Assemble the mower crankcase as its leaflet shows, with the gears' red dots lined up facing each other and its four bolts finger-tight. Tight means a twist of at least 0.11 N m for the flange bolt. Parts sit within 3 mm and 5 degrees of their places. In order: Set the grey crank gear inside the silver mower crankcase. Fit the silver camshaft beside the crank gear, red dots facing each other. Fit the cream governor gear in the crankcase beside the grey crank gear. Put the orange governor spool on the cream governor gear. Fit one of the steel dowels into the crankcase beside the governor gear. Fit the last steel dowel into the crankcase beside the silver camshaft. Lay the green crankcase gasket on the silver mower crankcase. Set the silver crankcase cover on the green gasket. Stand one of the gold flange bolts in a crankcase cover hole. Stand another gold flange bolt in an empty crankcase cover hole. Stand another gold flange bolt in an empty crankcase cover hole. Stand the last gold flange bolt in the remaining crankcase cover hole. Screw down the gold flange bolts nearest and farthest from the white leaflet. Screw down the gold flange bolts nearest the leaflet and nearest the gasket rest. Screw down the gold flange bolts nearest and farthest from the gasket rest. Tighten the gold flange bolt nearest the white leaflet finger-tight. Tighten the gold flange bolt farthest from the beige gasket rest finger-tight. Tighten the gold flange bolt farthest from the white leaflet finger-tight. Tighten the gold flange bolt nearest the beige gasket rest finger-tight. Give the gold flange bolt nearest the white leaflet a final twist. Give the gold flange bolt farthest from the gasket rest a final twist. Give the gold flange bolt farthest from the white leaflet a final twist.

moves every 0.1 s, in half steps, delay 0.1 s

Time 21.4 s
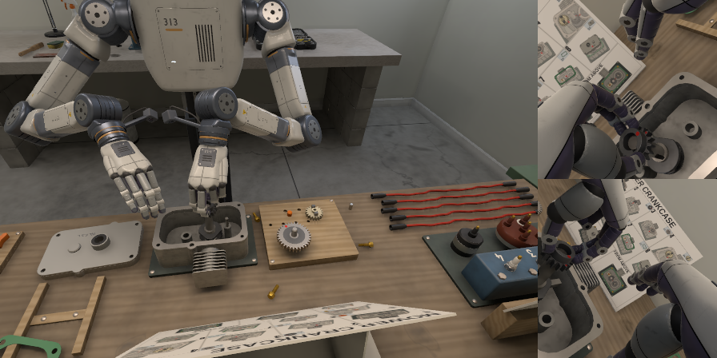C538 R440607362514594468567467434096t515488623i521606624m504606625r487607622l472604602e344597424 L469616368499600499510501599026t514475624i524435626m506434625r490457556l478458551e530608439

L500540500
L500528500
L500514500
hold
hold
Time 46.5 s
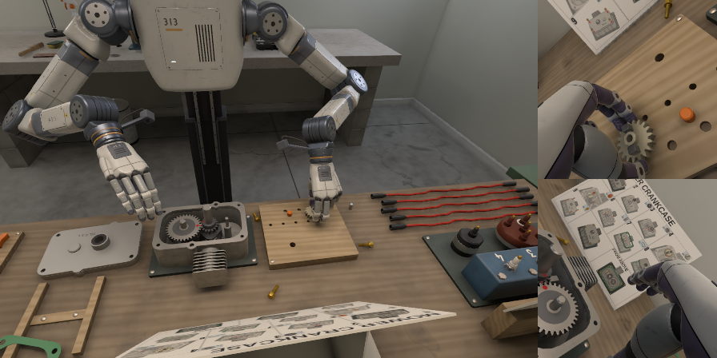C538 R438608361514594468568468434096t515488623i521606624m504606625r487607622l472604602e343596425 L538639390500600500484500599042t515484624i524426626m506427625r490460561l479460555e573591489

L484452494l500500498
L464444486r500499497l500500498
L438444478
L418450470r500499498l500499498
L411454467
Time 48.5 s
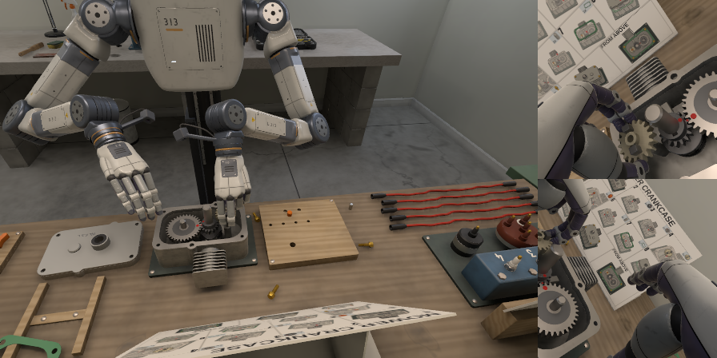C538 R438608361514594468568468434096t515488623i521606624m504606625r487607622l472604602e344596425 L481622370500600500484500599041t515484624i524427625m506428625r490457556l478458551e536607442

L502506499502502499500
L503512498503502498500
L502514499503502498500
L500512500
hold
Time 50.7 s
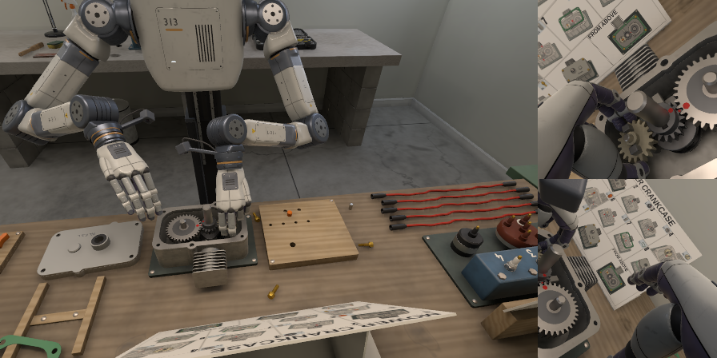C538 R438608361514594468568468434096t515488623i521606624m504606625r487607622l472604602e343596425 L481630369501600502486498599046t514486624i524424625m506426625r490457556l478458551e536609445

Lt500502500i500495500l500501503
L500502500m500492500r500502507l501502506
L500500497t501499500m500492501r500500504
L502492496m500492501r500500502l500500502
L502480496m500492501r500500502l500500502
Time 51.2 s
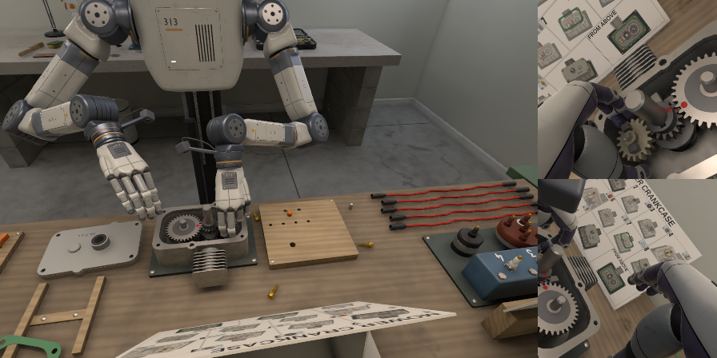C538 R438607361514594468568468434096t515488623i521606624m504606625r487607622l472604602e343596425 L481630370501600502486498599054t515489624i524419625m506420625r490459563l479460557e536609445

L502466496t500499500r500500502
L500460500m500499500
L500470500m500504500r500500502l500500501
Ll500500501
L500498500r500501501
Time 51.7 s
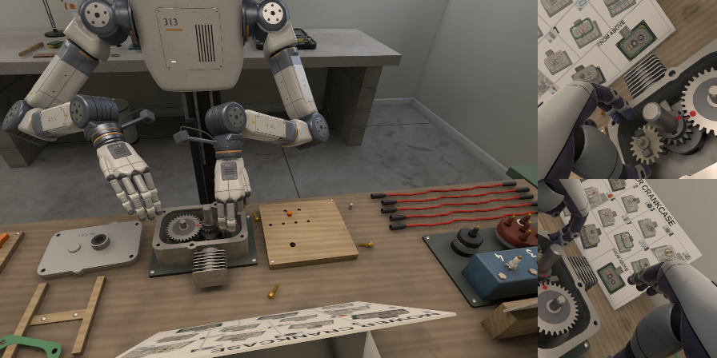C538 R438608361514594468568468434096t515488623i521606624m504606625r487607622l472604602e343596425 L481623370501600502486498599055t515488624i524419625m506417626r490459565l478461559e536608442

Lr500501501
hold
L500490500
L500474500
L500470500
L500482500
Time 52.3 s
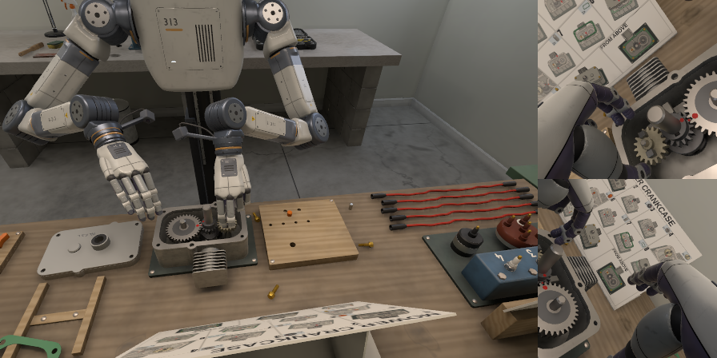C538 R438608361514594468568468434096t515488623i521606624m504606625r487607622l472604602e343596425 L481619370501600502486499599054t515488624i524419625m506418626r490460566l478461559e535607441

hold
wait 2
Lt500503501i499496501m500505498
Lt500510501i497488501m499519489
Lt500518500i494481500m499532472
Lt500520498i494481498m500531458
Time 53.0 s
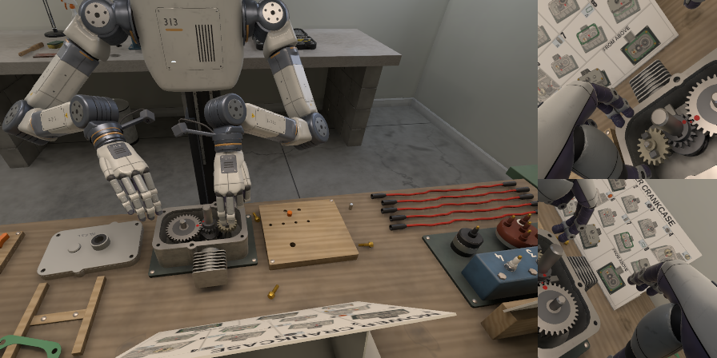C538 R438608361514594468568468434096t515488623i521606624m504606625r487607622l472604602e343596425 L481619370501600502486498599058t515494625i522410627m505431619r490460566l478461559e535606440

Lt500515498i494488497m501519466
hold
Lm500502493
Lm500500495
L507500503500502500500t500495501i500506501m501499495
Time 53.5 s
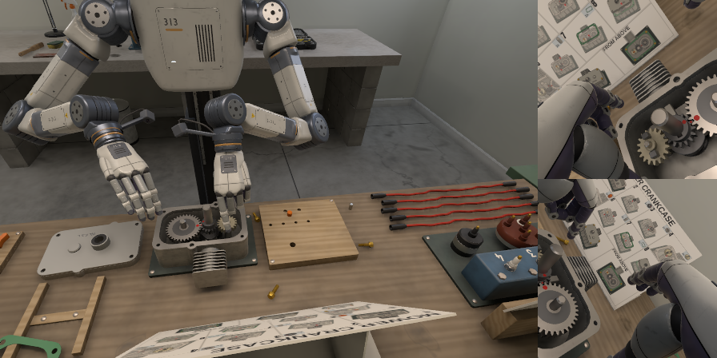C538 R438608361514594468568468434096t515488623i521606624m504606625r487607622l472604602e343596425 L481619370501600502486498599071t515512623i515394624m506457579r490460566l478461559e535606440

L540498516498506504500t500484502i500511502e549496532
L576500532493512507500t500484501i500512501m500500499
L588504541483512507500t500488500i500513500
L576506539476510504500t500491500i500512500
L563508534475510503500t500488500i500512500
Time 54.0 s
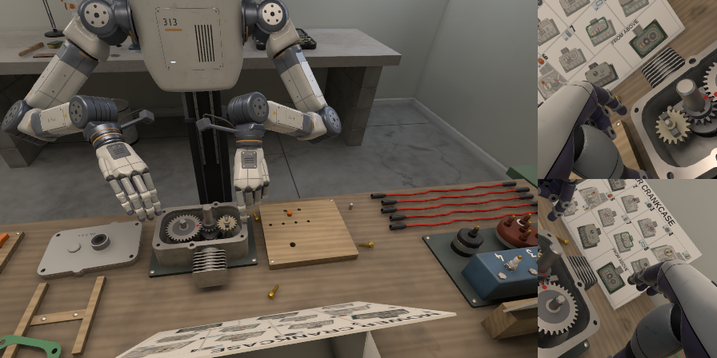C538 R439608361514594468568468434096t515488623i521606624m504606625r487607622l472604602e343596425 L495619375498600494492506600046t515495625i515411625m506456575r490460566l478461559e552605457

L560510529482510503500t500487500i500513500
L559514525496510505500t500490500i500512500
L559518522511510509500t500491500i500512500
L564522521522510511500t500492500i500505500
L568528523526512513500t500498500i500505500
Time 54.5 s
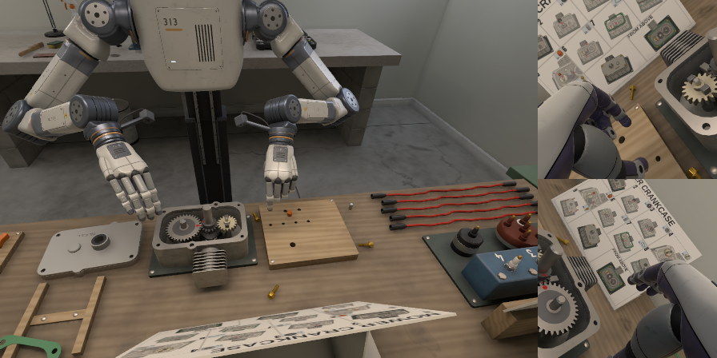C538 R438608361514594468568468434096t515488623i521606624m504606625r487607622l472604602e343596425 L510622382492599490501510599021t515479625i515429626m506457574r490460566l478461559e568596474

L577536529518512515500t500497500
L582540533508512511500t501492498i501510498m500500499r500500499
L557526526502508506500t500498500i500501500m501500500r500500499
L524510510m500499500r500499500
Li499496501m500500501r500500501
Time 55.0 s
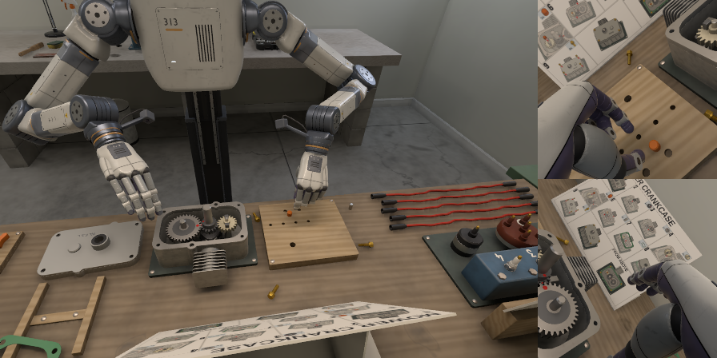C538 R439607361514594468568468434096t515488623i521606624m504606625r487607622l472604602e343596425 L526630389483599501510500600012t515473624i516435625m507457574r490460566l478461559e578584485

hold
hold
hold
L488518504
L477536502
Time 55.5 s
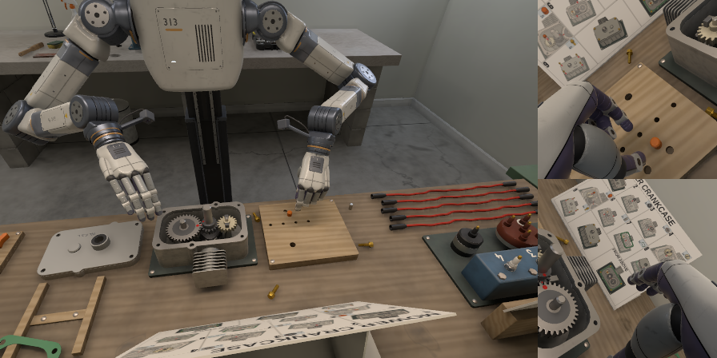C538 R438608361514594468568468434096t515488623i521606624m504606625r487607622l472604602e343596425 L526630389483599502509500600015t515475625i515433626m506457575r490460566l478461559e577584485

L475546503
L486540500
L494532502
L497524500
hold
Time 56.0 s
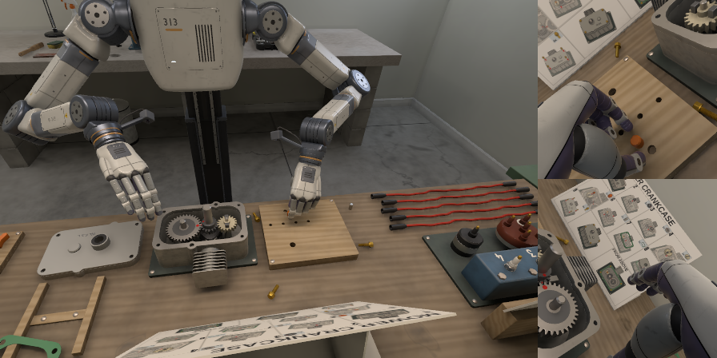C538 R438608361514594468568468434096t515488623i521606624m504606625r487607622l472604602e343596425 L521639389483599502509500600015t515475625i515433626m506457575r490460566l478461559e573591485

L500504500
Lt500499500
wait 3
L502502499
Lt501499499
hold
L500502500t500498499
hold
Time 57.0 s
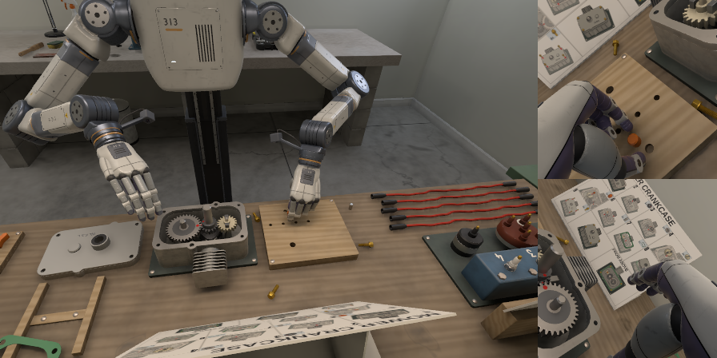C538 R438608361514594468568468434096t515488623i521606624m504606625r487607622l472604602e343596425 L521640389483599502509500600014t515474624i515433625m506457575r490460566l478461559e573591485

Lt500500501
Lt500497501i500505500
hold
Lt500495500i500506500
Lt500494500i501506500
Lt500494500i501506500
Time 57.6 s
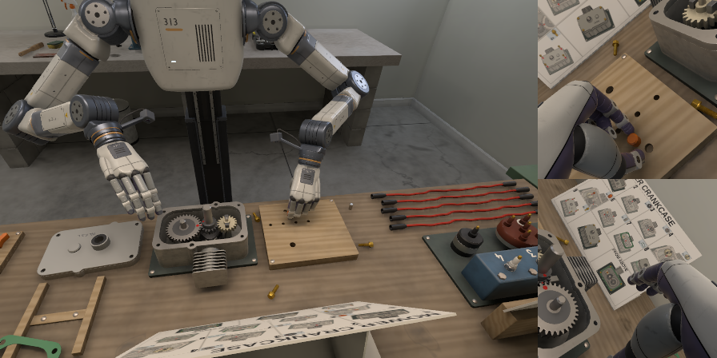C538 R438607361514594468568468434096t515488623i521606624m504606625r487607622l472604602e343596425 L521640389483599502509500600007t515470625i516439626m506457575r490460566l478461559e573591485

Lt500496500i501506500
Lt500499499i500506500
Lt500495498i500502499m500500499
Lt501490497i501506497m500500498r500500498l501500499
Lt501486497i502508497m500500497r500500497l501500497
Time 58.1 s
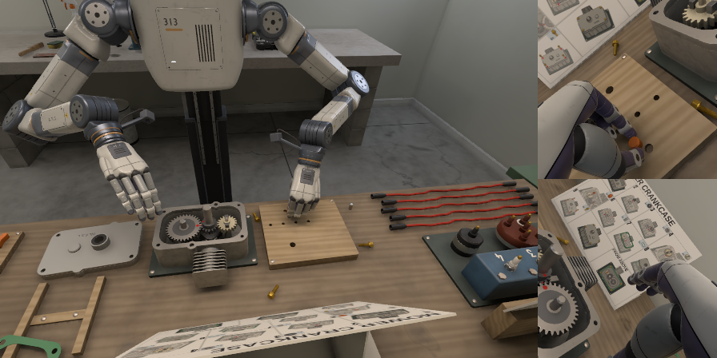C538 R438608361514594468568468434096t515488623i521606624m504606625r487607622l472604602e343596425 L521640389483599502509500600004t515469625i516444626m506457574r490460566l478461559e573591485

Lm500500497
Lt500489497i501509497m500500497r500500497
Lt500490497m500500497r500500497l500500498
Lm500500497r500500497l501500498
L502496499e506492498
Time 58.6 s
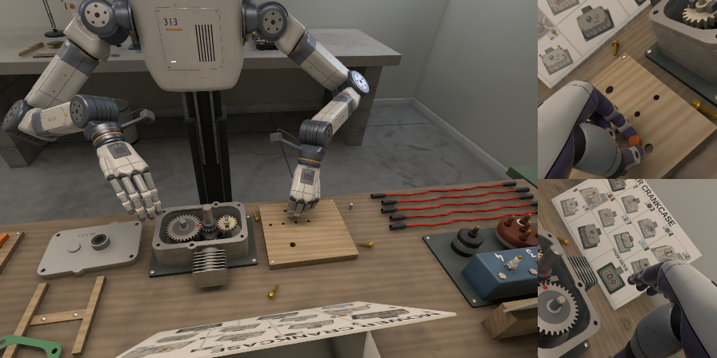C538 R438607361514594468568468434096t515488623i521606624m504606625r487607622l472604602e343596425 L521640389483599502509500600002t515467625i516443626m506456570r490460562l479460556e573591485

L500484500m500500497r500500497l500499498
L499466498t500491498i501508498m500500497l500500498
L496448498501502502500t501494499i501505499m500500497r500499498l500499498
L484440491500510500500t501495499i501505498m500500499r499498500l500499500
L466442482500520500500i501506498m500500501
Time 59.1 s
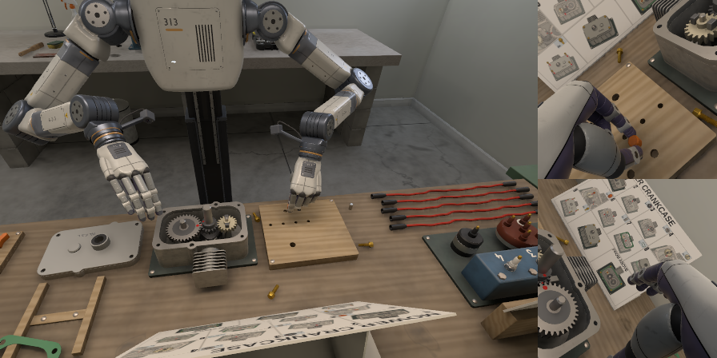C538 R438607361514594468568468434096t515488623i521606624m504606625r487607622l472604602e344596425 L520631389483599502512500599003t515468625i516443626m506456566r490459559l479459553e576587482

L450452477497526500500l500500502
L444460473492530496500
L446470475484528491500
L451476478476526490500m500500501r500500501
L457482484476522490500
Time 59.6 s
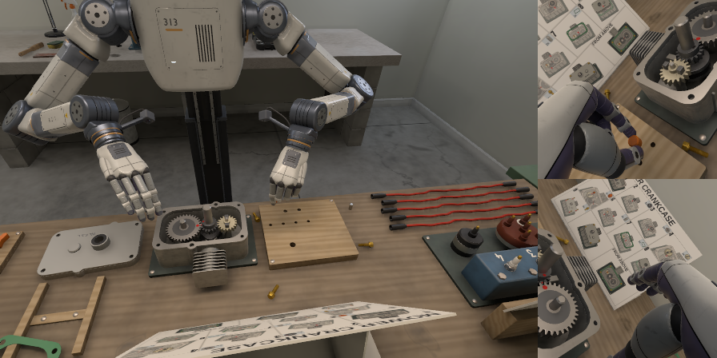C538 R438608361514594468568468434096t515488623i521606624m504606625r487607622l472604602e344596425 L508621382488599496535508593003t515468625i516443626m506456567r490458560l478459554e572590471

L458484485479520491500
L461486483488520494500
L462488480499522498500
L464490476511522502500
L464490476521522505500
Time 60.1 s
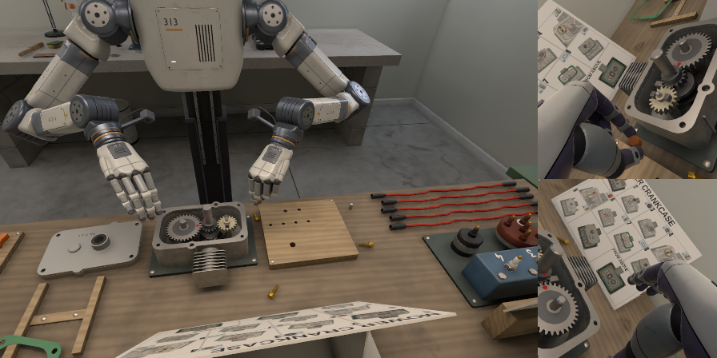C538 R438608361514594468568468434096t515488623i521606624m504606625r487607622l472604602e344596425 L498618378491599491552513584003t515468625i516443626m506456568r490458560l478459555e568592463

L461492476526524506500
L457492474526526506500
L449492472520528503500
L440494471511532502500
L446508475503530500500
